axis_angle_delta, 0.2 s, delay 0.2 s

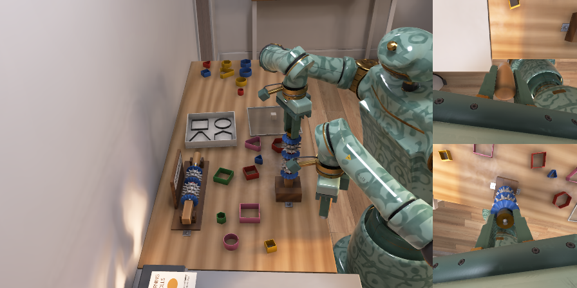R 447 -56 254, 1 0 -100, 16 -99 0, 29. L 456 198 203, 0 -1 -100, -49 -87 1, 27. Base. Camera 818 816 937, -13 -78 -61, -97 22 -6

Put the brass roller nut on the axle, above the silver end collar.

right position: 0.0 0.1 -0.3; rotation: 0.01 0.01 -1.00 46.9; gripper: 0.0
left position: 0.0 0.0 0.0; gripper: 0.0
base: 0.0 0.0 0.0
